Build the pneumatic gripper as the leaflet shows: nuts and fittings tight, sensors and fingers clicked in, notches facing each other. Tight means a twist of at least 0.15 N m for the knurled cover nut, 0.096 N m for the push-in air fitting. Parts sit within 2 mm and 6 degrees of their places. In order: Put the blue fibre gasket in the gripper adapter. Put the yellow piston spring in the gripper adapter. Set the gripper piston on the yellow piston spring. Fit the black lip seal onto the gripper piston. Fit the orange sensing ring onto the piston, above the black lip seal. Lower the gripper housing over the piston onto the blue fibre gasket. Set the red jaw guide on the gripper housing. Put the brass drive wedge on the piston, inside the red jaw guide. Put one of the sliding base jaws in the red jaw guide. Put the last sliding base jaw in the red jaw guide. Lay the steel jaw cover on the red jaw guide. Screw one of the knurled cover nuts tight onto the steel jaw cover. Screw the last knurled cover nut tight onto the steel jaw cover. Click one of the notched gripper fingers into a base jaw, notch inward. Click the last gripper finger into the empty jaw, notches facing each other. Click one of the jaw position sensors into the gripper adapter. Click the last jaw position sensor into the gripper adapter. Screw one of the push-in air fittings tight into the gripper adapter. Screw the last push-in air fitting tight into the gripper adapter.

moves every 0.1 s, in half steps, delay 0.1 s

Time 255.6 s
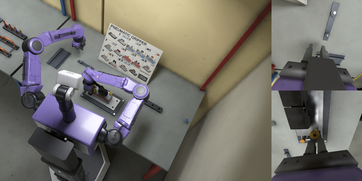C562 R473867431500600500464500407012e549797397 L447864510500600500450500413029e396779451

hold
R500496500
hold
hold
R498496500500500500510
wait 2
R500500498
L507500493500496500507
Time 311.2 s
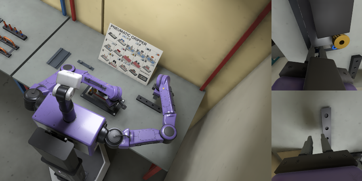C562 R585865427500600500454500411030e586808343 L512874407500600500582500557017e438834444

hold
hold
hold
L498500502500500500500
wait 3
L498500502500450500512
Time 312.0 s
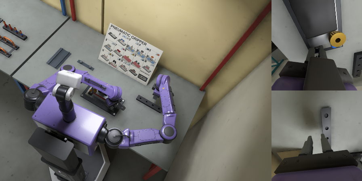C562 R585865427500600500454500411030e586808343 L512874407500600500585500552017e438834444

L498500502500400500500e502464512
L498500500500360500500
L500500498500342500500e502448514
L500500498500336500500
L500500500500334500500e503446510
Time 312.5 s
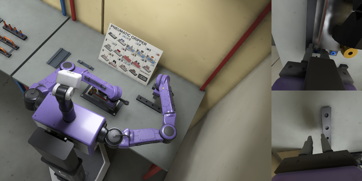C562 R585865427500600500454500411030e586808343 L512874408500600501543499590029e438828446

L500498502500334500500
L500498500500334498500e499446508
L500498500500334498500
L500500500500334498500e504446501
L500500500500334500500
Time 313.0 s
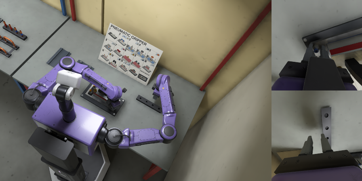C562 R585865427500600500454500411030e586808343 L512874408500600500440500580029e438817448

L500500500498334500500e504442498
L500498500498334500500e503442496
L500498500500334500500
L498500500500334500500e505436489
L500500500500334500500e508436485
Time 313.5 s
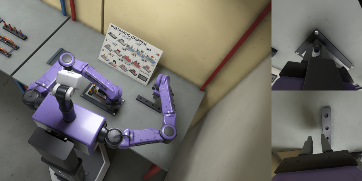C562 R585865427500600500454500411030e586808343 L512874408500600500401500484029e439805447

L500500500500332500500
L500498500500334500500e507436479
L500498500500334500500
L500498500500334500500e508436471
L498500500500334500500
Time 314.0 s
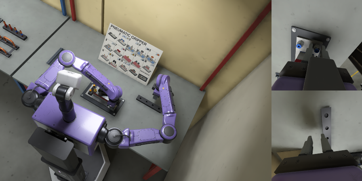C562 R585865427500600500454500411030e586808343 L512874407500600500469500405029e441793444

L498500500500334498500e511436462
L500500502500334498500
L500498500500350498500e511444458
L500498502500430500500
L500498500500524500471e496514513
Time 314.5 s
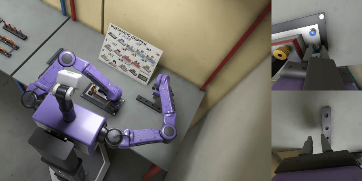C562 R585865427500600500454500411030e586808343 L512874407500600501569500428029e443780436

L500500502500602500500
L500500502500644500500e487562544
L498500502500660500500
L498500502500664500500e487572540
L498500502500666500500
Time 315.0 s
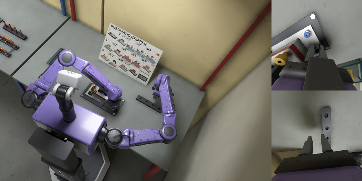C562 R585865427500600500454500411030e586808343 L512874407500600500529500404018e442786440

L500500502500666500500e490572530
L500500502500666500500e489568526
L500500502500666500500e493574521
L500500502500666500500
L500500500500666500500e494568513
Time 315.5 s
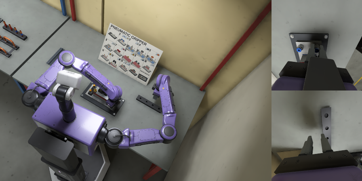C562 R585865427500600500454500411030e586808343 L512874407500600500428500430017e440799446

L500500500500666500500
L498500500500666500500e495564509
L498500500500666500500
L498500500500666500500e492568503
L498500500500666500500
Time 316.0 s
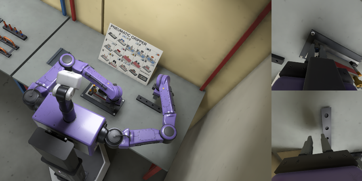C562 R585865427500600500454500411030e586809343 L512874407500600500405500531017e439811448

L498500500500666500500e496564497
L498500500500666500500
L498500502500666500500e495562493
L498500502500666500500
L498500502500666500500e498562486
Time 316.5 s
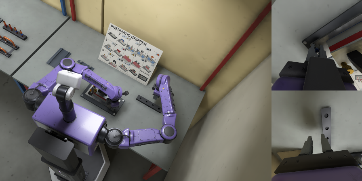C562 R585865427500600500454500411030e586808343 L512874407500600500484500599017e438822447

L498500502500666500500
L498500502500658500500e498558482
L498500502500618500500
L498500502500572500500
hold
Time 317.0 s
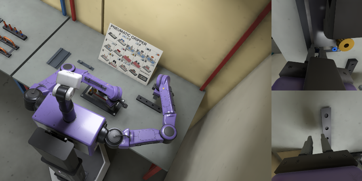C562 R585865427500600500454500411030e586808343 L512874407500600500577500564017e438833444

hold
hold
hold
hold
hold
hold
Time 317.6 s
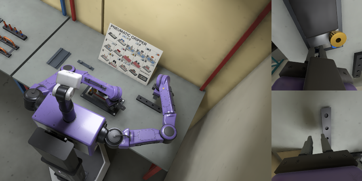C562 R585865427500600500454500411030e586808343 L512874407500600500585500552017e438834444

hold
L498500502500450500512
L498500502500402500500e500466512
L498500502500360500500
L498500500500342500500e504448514
L500500500500336500500
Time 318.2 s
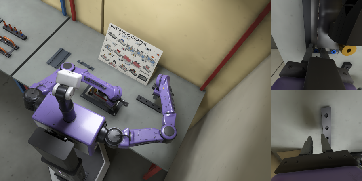C562 R585865427500600500454500411030e586808343 L512874408500600500552500585029e438830445

L500500500500334500500e502444512
L500498500500334500500e501444510
L500498500500334500500
L500500500500334498500e501446506
L500500500500334500500
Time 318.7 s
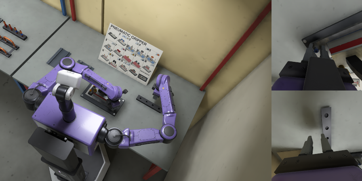C562 R585865427500600500454500411030e586808343 L512874408500600500449500586029e438820447

L500500500500334498500e500444502
L500498500500334500500
L498498500500334500500e505444495
L498500500500334500500
L500500500500332500500e507440489
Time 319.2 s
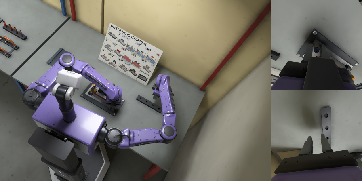C562 R585865427500600500454500411030e586808343 L512875408500600500400500495029e439808448

L500500500500332498500
L500498500500334498500e506436483
L500498500500334498500
L500498500498334500500e509438477
L500500500498334500500
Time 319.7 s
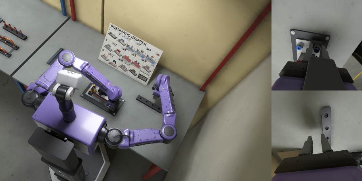C562 R585865427500600500454500411030e586808343 L512875407500600501459501409029e441796445

L500500502498334500500e510438468
L500500502500334500500e511436462
L500498500500334500500
L500498500500350500500e511442458
L500498500500430500500
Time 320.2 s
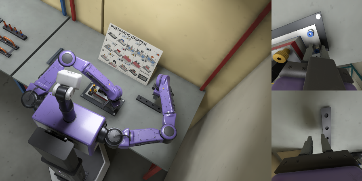C562 R585865427500600500454500411030e586808343 L512875407500600500562500421029e443783438

L498500500500524500471e496514513
L498500502500604500500
L498500502500644500500e485562544
L498500502500660500500
L498500502500664500500e485572540
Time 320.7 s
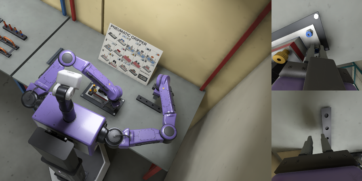C562 R585865427500600500454500411030e586808343 L512874407500600500539500408019e443784439

L498500502500666500500
L498500502500666500500e488572530
L498500502500666500500
L500500502500666500500e489568522
L500500500500666500500e490566517
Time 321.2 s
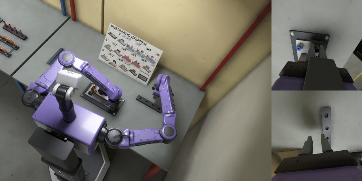C562 R585865427500600500454500411030e586808343 L512874407500600500436500423017e440797445

L500500500500666500500e494568513
L500500500500666500500
Re500496500 L500500500500666500500e495566507
L498500500500666500500
L498500500500666500500e496566501
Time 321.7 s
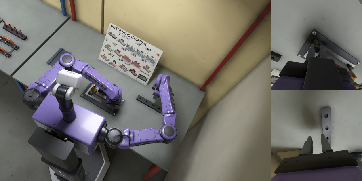C562 R585865427500600500454500411030e586808343 L512874407500600500402500521017e439809448

L498500500500666500500
L498500500500666500500e494566497
L498500500500666500500
L498500500500666500500e497562490
L496500502500666500500
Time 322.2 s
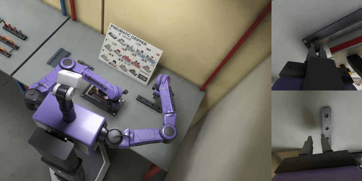C562 R585865427500600500454500411030e586808343 L512875407500600500473500596017e438821447

L496500502500668500500e496560486
L496500502500668500500
L496500502500660500500e496556484
L496500502500618500500
hold
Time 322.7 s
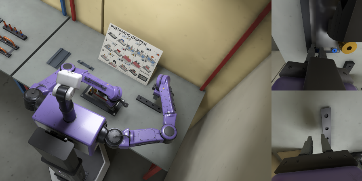C562 R586865427500600500454500411030e586808343 L512875407500600500572500569017e438831445

hold
hold
hold
hold
L498500500
hold
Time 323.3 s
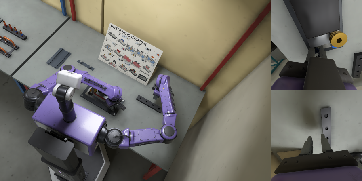C562 R585865427500600500454500411030e586808343 L512875407500600500585500553017e438834444

hold
hold
L498500500500500500500
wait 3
L498500500500490500512
L498500502500450500500
L498500502500404500500e502466512
L500500502500366500500e502454514
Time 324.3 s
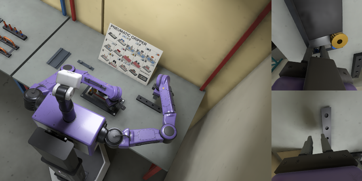C562 R585865427500600500454500411030e586808343 L512875407500600500582500557029e438834444

L500500500500346500500e502450514
L500500500500338500500
L498500500500334500500e502444512
L498498502500334500500
L500498500500334500500e501444508
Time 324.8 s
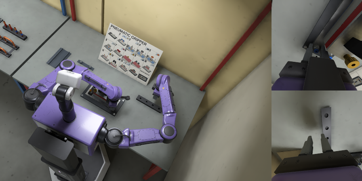C562 R585865427500600500454500411030e586808343 L512875407500600501501499600029e438824447

L500498500500334500500
L500500500500334500500e501446504
L500500500500332498500
L500500500500334498500e506446497
L500498500500334498500
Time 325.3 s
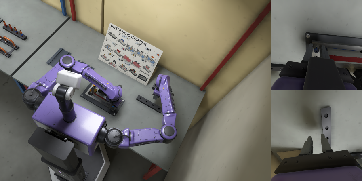C562 R585865427500600500454500411030e586808343 L512875408500600500412500547029e439813448

L500498500498334500500e503438494
L500500500498334500500e507438489
L500500500500334500500e504438487
L500500500500334500500
L500498500500334500500e509436479
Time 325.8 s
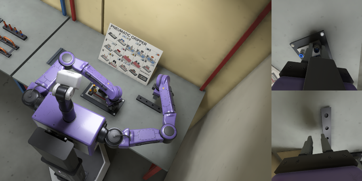C562 R585865427500600500454500411030e586808343 L512875407500600500417500444029e440801446

L498498500500334500500
L500498500500332500500e509438473
L498500502500332500500
L500500500500334498500e512438464
L500500500500334498500
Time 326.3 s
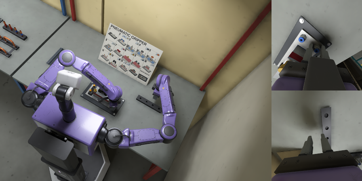C562 R585865427500600500454500411030e586808343 L512875407500600501512501401029e442788441

L500498500500342498500e513440456
L500498502500382500500
L500498502500430500500
hold
L500500500
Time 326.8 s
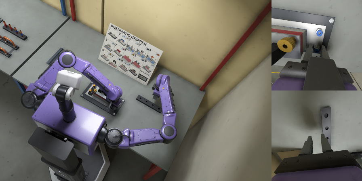C562 R585865427500600500454500411030e586808343 L512875408500600501586501449029e444778434

hold
hold
L498500500500500500471
hold
L498500500
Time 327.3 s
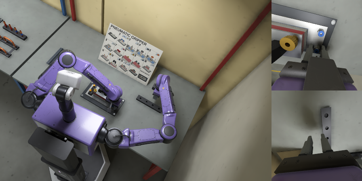C562 R585865427500600500454500411030e586808343 L512875407500600501588500453018e444778434

hold
L498500500500508500500
L498500500500544500500
L498500500500588500500e490536532
L498500500500624500500
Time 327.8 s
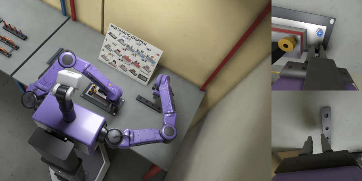C562 R585865427500600500454500411030e586808343 L512875407500600501583500444017e444778434

L498500500498644500500e485560544
L498500500500652500500e485564542
L498500500500654502500
L498500500500654502500e488568534
L498500502500654502500
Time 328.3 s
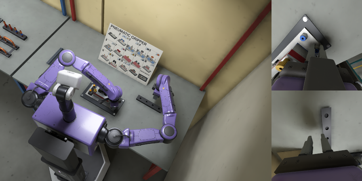C562 R585865427500600500454500411030e586808343 L512875407501600500505500400017e442788441

L496500502500654502500e489566526
L496500502500652500500
L496500502500652500500e492562517
L498500502500654500500e490560515
L498500502500654500500e495564511
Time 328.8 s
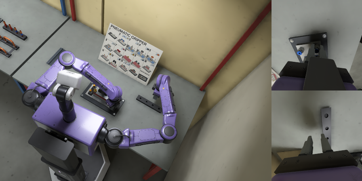C562 R585865427500600500454500411030e586808343 L512875407500600500418500443017e440800446

L498500502500650500500
L499500504502632500500e495550507
L499500504502614500500
L499500504502598500500e496536502
L499500504500588500500
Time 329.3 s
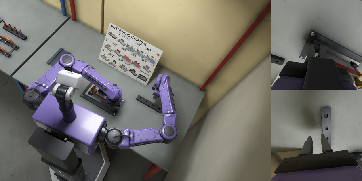C562 R585865427500600500454500411030e586808343 L512875407500600500404500528017e439810448

L499500504500584500500e496536501
L499500504502580500500
L501500504502568500500
L498500500500498500500e500502500
Le502490500
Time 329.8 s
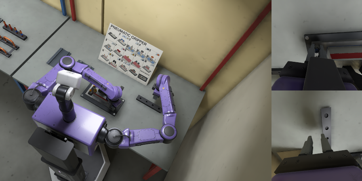C562 R585865427500600500454500411030e586808343 L512875407500600500430500572017e438816448

hold
hold
hold
L498500500500508500500
L498500500500522500500
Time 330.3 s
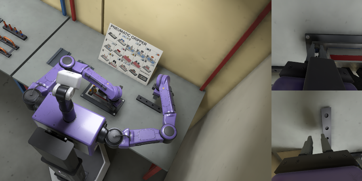C562 R585865427500600500454500411030e586808343 L512875407500600500422500563017e438815448

L498500500500522500500
hold
L498500500500508500500
hold
hold
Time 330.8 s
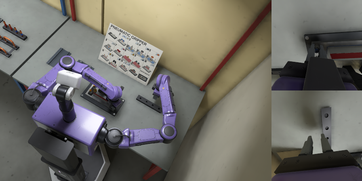C562 R585865427500600500454500411030e586808343 L512875407500600500429500570017e438816448

hold
L498500500500500500513
hold
hold
R500498500
hold
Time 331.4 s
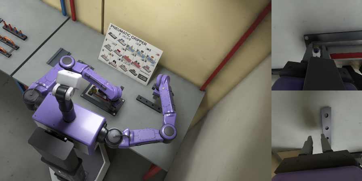C562 R585865427500600500454500411030e586808343 L512875407500600500429500570030e438816448

hold
L500496500
L500478500e502490500
L500452500e498476502
Re500498500 L500412500e500450500
L500378502e496424501
L495364505500498500500e494416499
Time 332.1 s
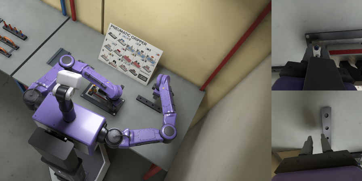C562 R585865427500600500454500411030e586808343 L512869407500600500429500570030e438813448

L486368514500492500500
L466390533500488502500
L443416556500482502500
L416442583498476500500e398464537
L396462604498470500500e372482543
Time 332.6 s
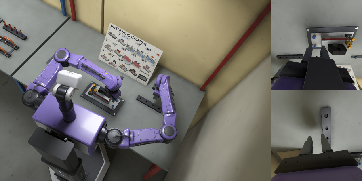C562 R585865427500600500454500411030e586807343 L508846411500600500425500567030e433798449

L382478620500466500500e354496541
L377490625500462502500e347502532
L375500627500460502500e347506520
L375512625500458502500e350512507
L379532622500458502500e359530500
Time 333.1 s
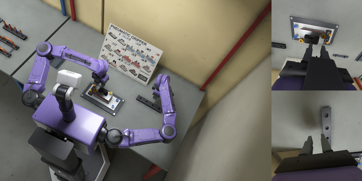C562 R585865427500600500454500411030e586807343 L488841432501600500413501549030e407796456

L380550618500458502500
L382566616500458502500
L382576616500460502500
L384580616501462504500e393550471
L387578611500464502500e405552468
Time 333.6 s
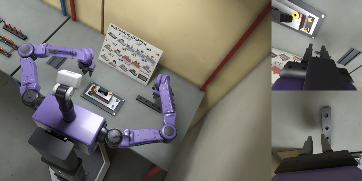C562 R585865427500600500454500411030e586807343 L465850455501600500403501524030e381803455

L398572602500470502500
L410562588500476502500
L430548567500484502500
L450534549500490502500
L469520528
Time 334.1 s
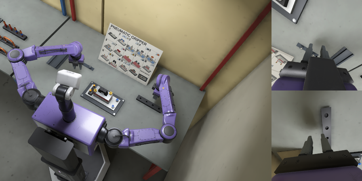C562 R585865427500600500454500411030e586807343 L447862474500600499400501505030e366810449

hold
L493504507
hold
hold
hold
